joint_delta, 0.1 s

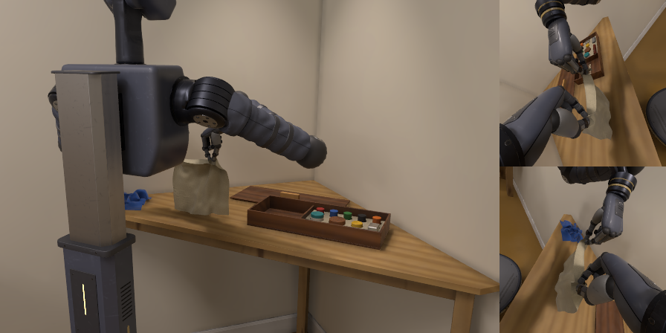R joints 54 40 -54 126 74 -77 -1, 398 -49 224, 0 -1 -100, 25 97 -1, 0, tips 15 40 123, 17 55 124, 7 45 63, -10 43 56, -22 42 51. L joints 41 40 -38 129 71 -85 -4, 404 91 223, 0 0 -100, -35 94 0, 0, tips 15 -40 123, 17 -54 124, 6 -45 63, -10 -43 56, -22 -42 51. Torso joints 747. Base. Camera -895 -743 550, 89 38 -24, 40 -92 1

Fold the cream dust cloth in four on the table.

R493497498474496514473500t503517493i503484492m500500500r500500500l500500500 L499493493474491510481501t502483493i502516493m500500500r500500500l501501501 B500500500
